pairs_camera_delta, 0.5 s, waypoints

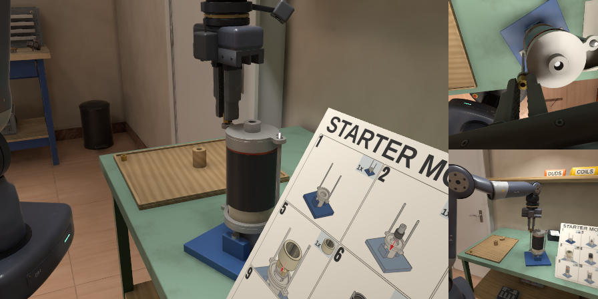R 4 -58 631, 1 94 35, 55 29 -78, 12. Camera 394, -1 -94 -35

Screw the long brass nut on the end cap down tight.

position x=+0 y=+0 z=+1 rotation rx=-0.1 ry=+2.5 rz=+1.0 grip=+15
